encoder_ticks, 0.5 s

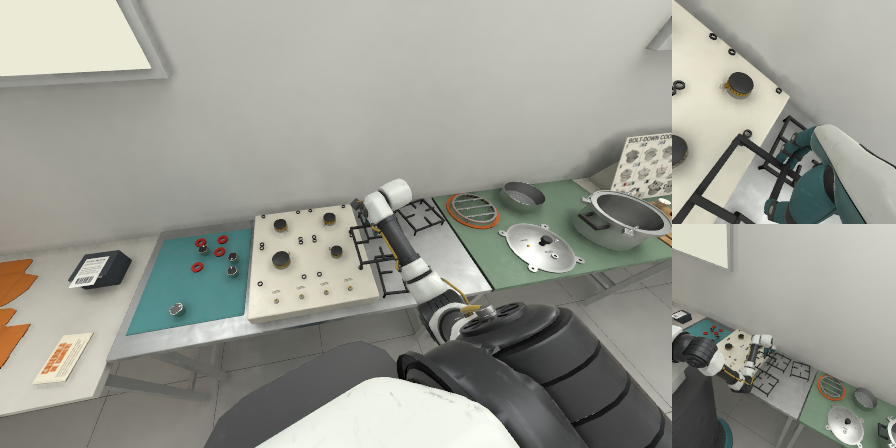R joints 13 25 100 16 -86 18, 471 -380 150, -16 4 -99, 95 -26 -17, 43, tips 15 17 125, 24 75 125, 6 75 125, -10 42 57, -22 41 51. Torso joints 460. Base. Head -26 49. Camera 62 -39 760, 59 -28 -75, -44 -90 0
2194,2328,3184,2235,1071,2254,43,15,17,125,24,75,125,6,75,125,-10,42,57,-22,41,51,460,0,0,2048,1754,2603

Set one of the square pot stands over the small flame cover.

2312,2100,3098,2017,1028,2212,28,17,48,116,22,60,122,5,60,121,-10,42,57,-21,41,52,460,0,0,2048,1755,2603
